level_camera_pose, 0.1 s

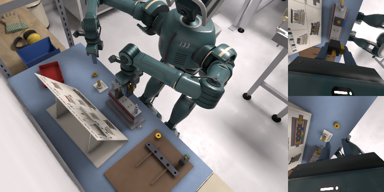R -201 826 775, -1 100 -1, 7 1 100, 36. L -18 755 538, 0 100 -1, 74 0 68, 46. Base. Camera 984, 5 83 55, 100 -6 0
R450706444499600499507501600036 L496689385500600499574500568046 B500500500

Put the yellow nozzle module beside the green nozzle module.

L504685377500600499574500568040
